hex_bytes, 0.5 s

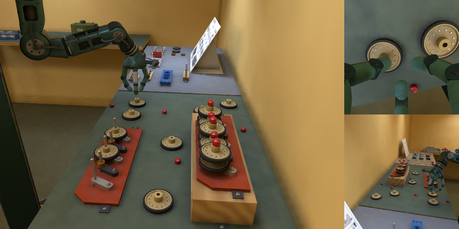R -141 413 1025, 0 100 -1, -78 -1 -63, 32, tips 0 -24 153, 21 12 152, -21 12 152. Base. Camera 500, 1 46 89, 100 -2 0

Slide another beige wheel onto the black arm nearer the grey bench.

6BF6F19437F97F7762C84800800800800800800800800800800800800
